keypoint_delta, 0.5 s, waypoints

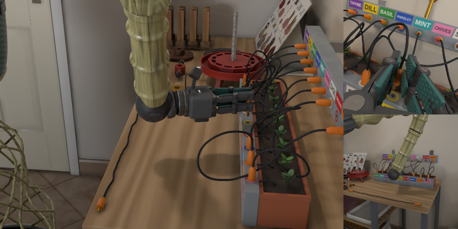R 182 492 1068, 99 1 15, 15 0 -99, 13. Base. Camera 642, 0 45 89, 100 0 0

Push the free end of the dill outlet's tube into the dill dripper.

R500505500502501488498501513 B500500501
